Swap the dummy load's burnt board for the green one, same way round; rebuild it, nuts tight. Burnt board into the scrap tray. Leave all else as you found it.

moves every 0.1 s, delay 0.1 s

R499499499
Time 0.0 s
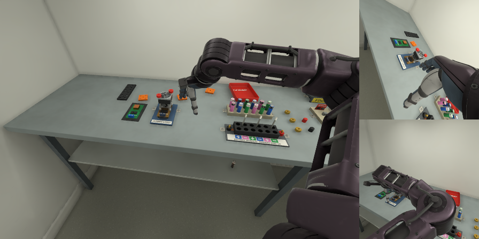C542 R508574353500600500459500591081t513490603i518589604m503590605r489590602l476588586e581534307

R499498499
R499495499e501496500
R499490499e501491500
R499486499e501486499
R499482499e501483499
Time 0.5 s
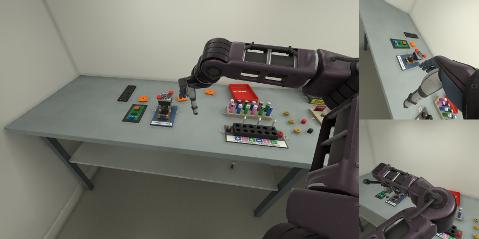C542 R508574353500600500459500591081t513490603i518589604m503590605r489590602l476588586e581535307

R499477499e501480499
R499475499e501479499
R499478499e501481500
R500478499e501480500
R500478499e501478499
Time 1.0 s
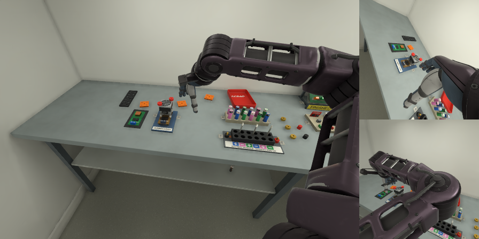C542 R508573353500600500459500591081t513490603i518589604m503590605r489590602l476588586e581535307

R499479499e501479499
R499479499e501481500
R499478499e501480500
R499478499e501479499
R499480499e501481499
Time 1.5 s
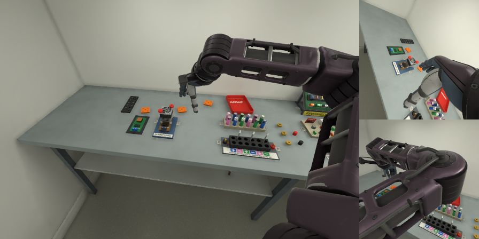C542 R508572353500600500459500591081t513490603i518589604m503590605r489590602l476588586e581535307

R499482499e501483500
R500481499e501482500
R500479499e501480499
R499481499e501481499
R499482498e501482500
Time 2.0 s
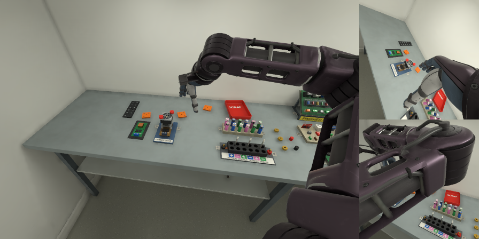C542 R508572353500600500459500591081t513490603i518589604m503590605r489590602l476588586e581534307

R499480499e501481500
R499478499e501479500
R499477499e501478500
R499477498e501478499
R499479499e501480499
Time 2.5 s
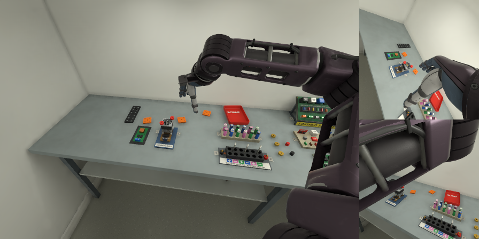C542 R508572353500600500459500591081t513490603i518589604m503590605r489590602l476588586e581535307

R499481499e501481500
R499479499e501480500
R499478499e501479500
R499479499e501479500
R499482498e501480500
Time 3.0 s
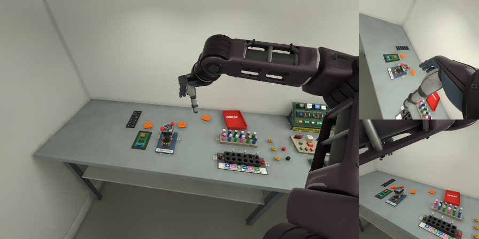C542 R508573353500600500459500591081t513490603i518589604m503590605r489590602l476588586e581535307

R499487498e501484499
R499491499e501490499
hold
hold
hold
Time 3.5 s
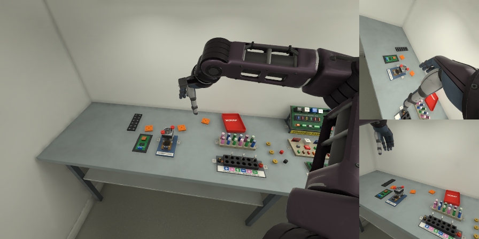C542 R508574353500600500459500591081t513490603i518589604m503590605r489590602l476588586e581534307

hold
hold
B505501500
B514503501
B525505502
B535507503
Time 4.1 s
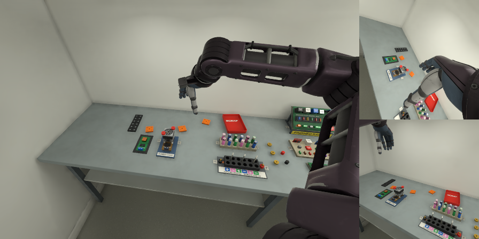C541 R507573353500600500459500591081t513490603i518589604m503590605r489590602l476588586e580534308

B544509504
B551511505
B556512505
B558513505
B561513505
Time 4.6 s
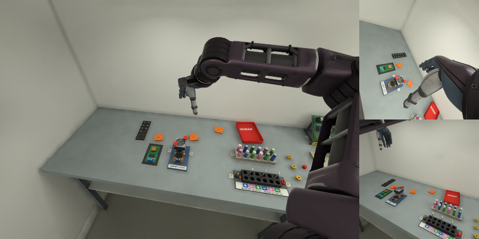C542 R508574353500600500459500591081t513490603i518589604m503590605r489590602l476588586e583534304

B560512505
B556512505
B551511505
B545509504
B537508503
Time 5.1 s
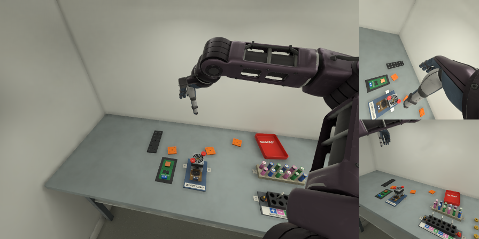C542 R508574352500600499459501591081t513490603i518589604m503590605r489590602l476588586e583534304

B527506502
B517504502
B507501501
hold
hold
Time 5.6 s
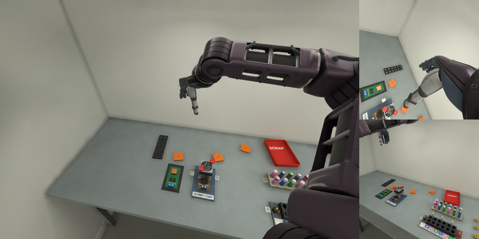C542 R508574352500600500459501591081t513490603i518589604m503590605r489590602l476588586e582534306

hold
hold
hold
hold
hold
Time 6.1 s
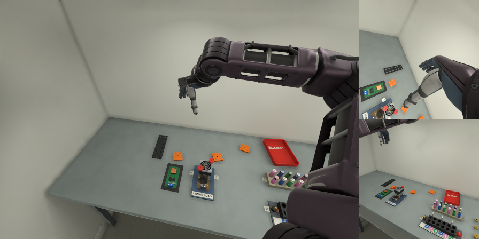C542 R508574353500600500459500591081t513490603i518589604m503590605r489590602l476588586e581534307

hold
R500501499
R501508502500503500500
R506522506499507500500
R512537509498511500500
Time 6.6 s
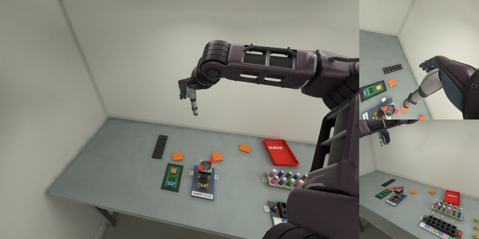C542 R508576354500600500462500593081t513490603i518589604m503590605r489590602l476588586e581534307

R518551510498514500500e505525503
R524562509499517500500e509533501
R530570504500519500500e510535498
R534573497501519500500e512533494
R536571490501518499500e513531492
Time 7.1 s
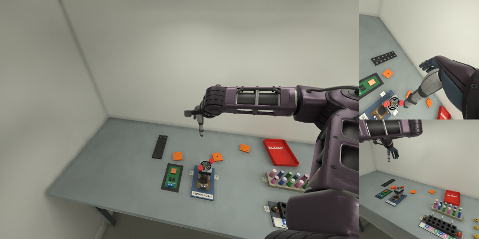C542 R521608358499600497491503600081t513490603i518589604m503590605r489590602l476588586e584548308

R536565484501515499500e512528488
R534557480502513499500e513523487
R531547479502510499500e512518487
R525536480501507500500
R517524485501505500500
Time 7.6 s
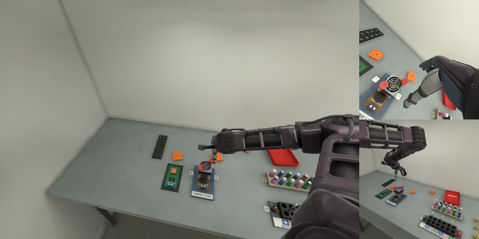C542 R539639349500600499515501599081t513490603i518589604m503590605r489590602l476588586e590561302

R508512492
R502504497
hold
R499499499
hold
hold
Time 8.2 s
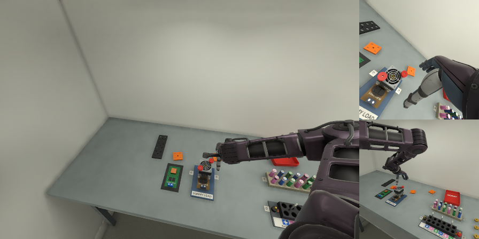C542 R543644346500600500518500598081t513490603i518589604m503590605r489590602l476588586e592564300

Ri499500500m500492500r500497501
Ri497500500m500471494r500480500l501490505
Ri496500500m501453476r501451484l504464503
Ri496500500m502457463r502448462l506446484
Rm502475466r502465456l505456462
Rr501488470
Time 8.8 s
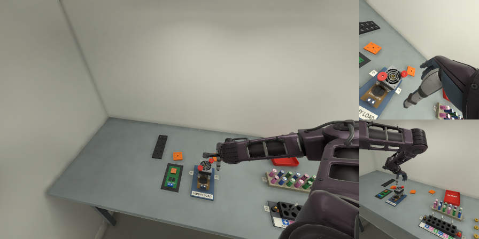C542 R543644346500600500518500598065t513490603i514589604m504545585r490544589l480553590e592564300

Rr501499489l501497479
Rm500499495r500500498l500501493
R499500500500498498500t500508501i500492501r500501496l500501496
R497499504499490492500t500511501i500488501
R495499507499482485500t500515501i500488501
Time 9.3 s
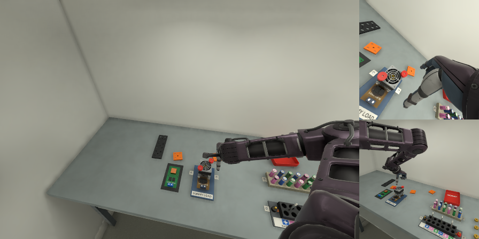C542 R543644346501600500517500599058t513491604i513586605m505536563r492533559l482533552e592564300

R493500510500475479500t500512500i500493499
R491503510503470475500t500512500i500493499
R492509509506469473500t500511500i500491500
R493515507509470472500t500505500i500491500
R494520505512471473500t500503500i500496500
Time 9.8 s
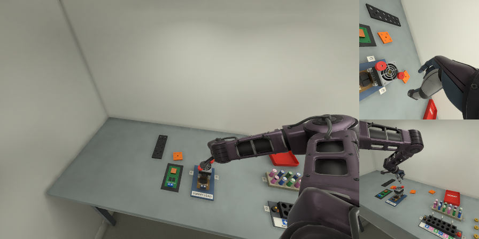C542 R541645352537592512471499596030t513510605i513570606m505536562r491534556l482533550e585565307

R495524503515471474500t500502500i500497500e486527504
R497527502519472475500t500500499i500497500e490536497
R498528501518476480500t501511498i501486497m500500499r500500499l500500499e493538492
R498527500511485489500t500501500i500499500m500501500r501500500l500499500e494531492
R499522499505494496500r501500500e494520495
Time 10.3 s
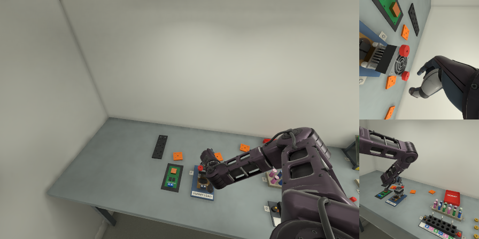C542 R540657356556559559427500569021t513515604i513561605m505536562r491534556l482533550e577580309

R499513499i499507501m500500501r500500501l500500501
R499505500r499500500
R500502499500500500500
hold
hold
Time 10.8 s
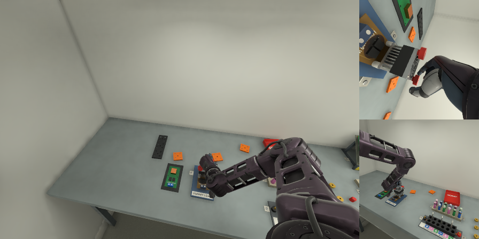C542 R539664356554554564424500565022t513515604i513563605m505536562r491534556l482533550e575586307

R499499500
hold
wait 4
R499499498
hold
hold
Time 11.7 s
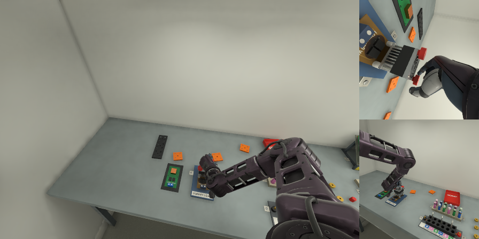C542 R539664356554554564424500565023t513515604i513563605m505536562r491534556l482533551e575586307

Rt500503500i500498500
Rt500506500i500495500
hold
Rt500505500i500495500
Rt500504500i500495500
Rt500504500i500495500
Rt500504500i500499500
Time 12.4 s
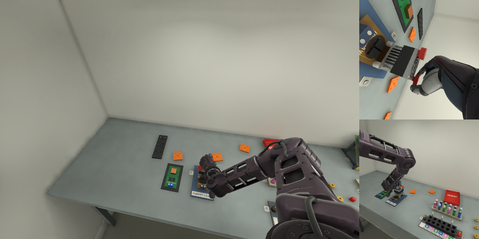C542 R539664356554554564424500565013t513521604i513558606m505536562r491534556l482533551e575586307

Rt500504500
Rt500503499i501494499
Rt502520493i504476492m500500498r500500498l501500498
Rt504535482i507462480m500500497
Rt506541475i508457471r500500497
Rm500500497l501500498
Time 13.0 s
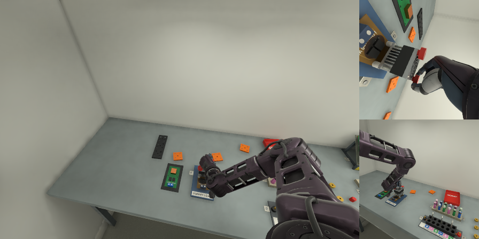C542 R539664356554554564424500565008t513525604i515555606m505536561r491534554l482533549e575586307

R500499498500494500500t507541474m500500497r500500498
R500499497500487500500i509458472r500500498l501500498
R500499497500483500500m500500497r500500498l500500498
R500499498500481500500t506538476i510456471r500500498
R499499498500480500500
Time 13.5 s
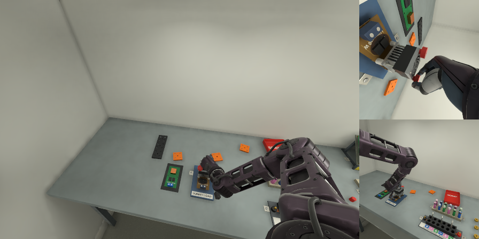C542 R539664355544554572415500552006t514529603i512557605m505536557r492534551l483533547e579584306

R499499498500480500500t505536478i511455470m500500498r500500498l500500498
R498499498500480500500
R498499498500480500500t503534479i511453469m500501498r500501498
R498499498500480501500
R498499498500480501500
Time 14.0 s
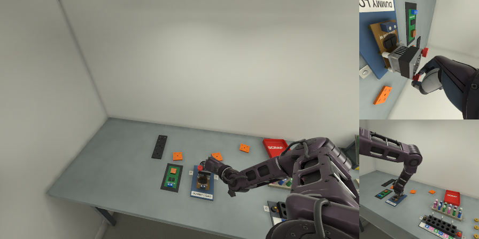C542 R540664355517554582402501520005t516530603i512558605m505537554r492534549l482533544e585580302

R498499498500479500500t502534479m500501499r500501499l500501499
R498499498500479500500
R498499498500485501500
hold
hold
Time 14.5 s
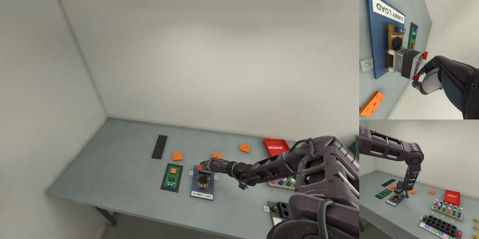C542 R540664355489554583401500487006t514530603i512558605m505538552r492535548l482534543e586578301

Rt503532483i510457474r500501499l500501500
Rt501516494i504477493
Rt500499500i500501500r500499500l500499500
Rt501499499i500504500r500499501l500499500
Rt500498499i499507500
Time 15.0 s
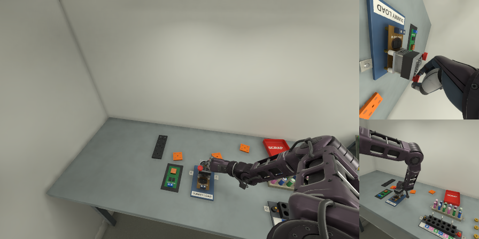C542 R540664355488554583401500486009t513526604i513557605m505538552r492535547l481535543e586578301

Rt500493500i500508500m500499503r500500502l500500501
Rt499491501i500503500m500498506r500499503l501499504
Rt500492501i501500500m500499507r500501504
Rt499497501i500497500m500500507r500499506l501499506
R498499500499510500500t500504500i500497500
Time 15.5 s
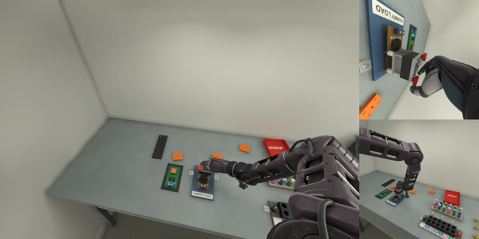C542 R540664355488554583401500486021t513517604i512564605m505536558r492534550l482533546e587578302

R495499500497523500500t500502500i500499500m500500503
R494498500496531500500i500499500
R494498500494537501500t500499500
R495499501492541503500
R496500502487544506500
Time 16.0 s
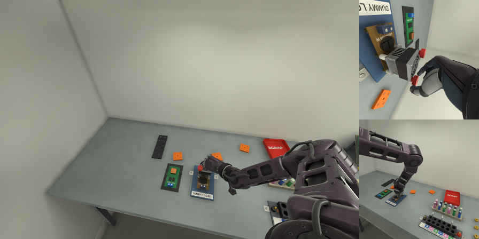C542 R539663356521559578404499527018t513518604i513562605m505537562r492533555l482532550e586580301

R498499504482544512500e483501514
R499497505481544519500e487497512
R501496504483543524500e494495507
R502497503486543528500e499495503
R503497503490541531500
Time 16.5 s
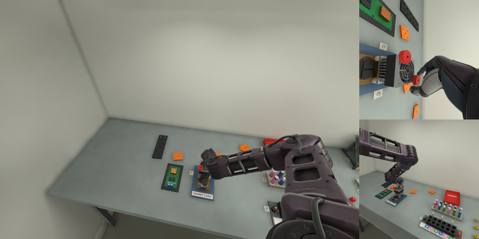C542 R539664356545586525453499588019t513518604i513561605m505537562r492533555l482532550e580581307

R504498501495541531500
R505499500500542527500
R503499499503545520500
R500499499503548510500e485512506
R499500499501548502500
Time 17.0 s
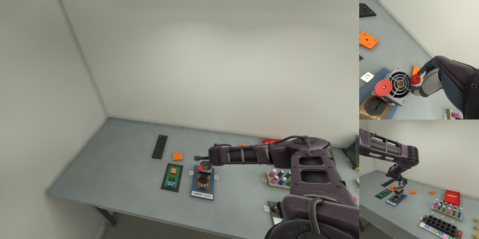C542 R540663356502600499530500595019t513518604i513561605m505537562r492533555l482532550e581582305

R497501499500543500500e469502520
R497501498499539499500e464483528
R499499500500541499500e458475531
R501498501500547499500t500501500i500498500e456477526
R501497500500551499500t500504500i500495500e456484520
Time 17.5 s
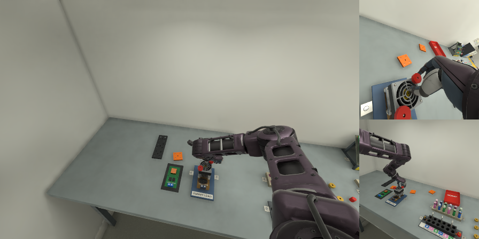C542 R539664356499600500590501544019t512518604i513561605m505537562r492533555l482532550e564580316

R500497500500553499500i500495500e458492514
R499498501500539499500t500504500i500494500e468497508
R499498501500518499500t500504500i500494500
Rt500504500i500498500
Rt501500500i500497499
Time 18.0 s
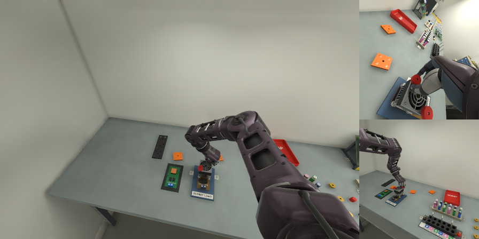C542 R540663356500600500596500473012t512522604i512557606m505537562r492533555l482532550e547575322

R499499499500499500500t501505499i501493498m500500499r500501499l500501499
R500500499500484500500t501507498i501492498m500500497r500500498l500500498
R500499499500461500500t501508498i501492498r500500497
R500499499500445500500m500500497l501500498e521480500
R500500498500440500500t499506499m500500497r500500498l501500498e533488494
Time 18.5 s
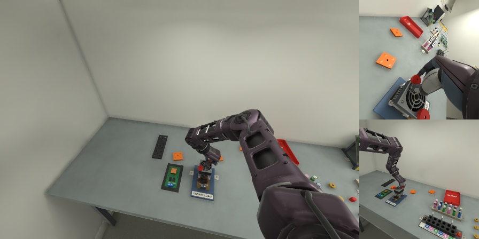C542 R540663356500600500600500498011t514523604i512555605m505537560r492534553l482533549e550573322

R500499498500441501500r500500498e547501485
R499499498500441501500t497505499i501492498m500500497r500500498l500500498e554508477
R499499498500441501500e553508472
R499499499501441500500
R499499499501440500500
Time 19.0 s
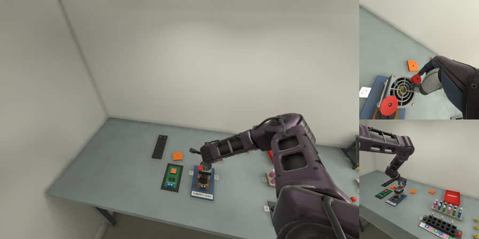C542 R540663356500600499547501588010t514524604i512556606m506537556r492533550l482533546e572572314

R499499499501439500500t498504499m500500499r500501499l500501499
R500499499500440501500
R500499499500440501500
R499499499500441501500
R498498500501440500500r499501499e485503511
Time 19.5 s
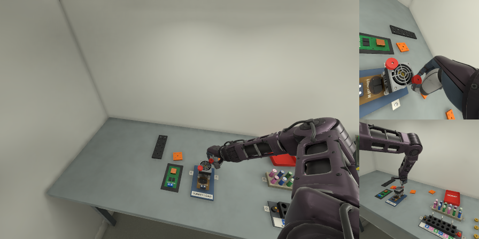C542 R539663356500600500443500582010t512524604i512556606m506537555r492534549l482534545e583568308

R498498500500440500500e483517508
R500499499499441499500i501494499
R501500498499442499500t500504499i501498499
R500500498499442500500t499499500i500500499r501499500
R499499498499471500500t499497500i500502500
